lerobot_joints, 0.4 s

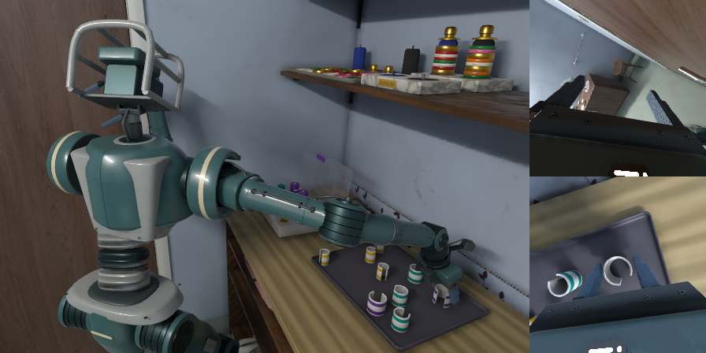R joints 91 108 -113 68 -90 44 16, 223 -803 41, 25 -35 -90, -80 -60 1, 54. L joints 67 -16 0 115 44 110 107, 243 329 451, -49 75 -44, 45 -22 -87, 110. Torso joints 346. Base. Camera -659 -573 667, 88 30 -36, 32 -95 1
{"right_j1.pos": 90.9, "right_j2.pos": 108.1, "right_j3.pos": -113.1, "right_j4.pos": 68.4, "right_j5.pos": -89.7, "right_j6.pos": 44.4, "right_j7.pos": 16.5, "right_grip.pos": 49, "left_j1.pos": 67.3, "left_j2.pos": -15.6, "left_j3.pos": -0.4, "left_j4.pos": 115.0, "left_j5.pos": 43.5, "left_j6.pos": 110.2, "left_j7.pos": 107.4, "left_grip.pos": 100, "t1.pos": 345.9, "forward.pos": 0.0, "left.pos": 0.0, "turn_left.pos": 0.0}

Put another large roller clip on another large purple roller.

{"right_j1.pos": 90.9, "right_j2.pos": 108.3, "right_j3.pos": -113.4, "right_j4.pos": 68.7, "right_j5.pos": -89.7, "right_j6.pos": 43.8, "right_j7.pos": 16.6, "right_grip.pos": 38, "left_j1.pos": 67.3, "left_j2.pos": -15.6, "left_j3.pos": -0.4, "left_j4.pos": 115.0, "left_j5.pos": 43.5, "left_j6.pos": 110.2, "left_j7.pos": 107.4, "left_grip.pos": 100, "t1.pos": 345.8, "forward.pos": -0.1, "left.pos": 0.0, "turn_left.pos": 0.0}
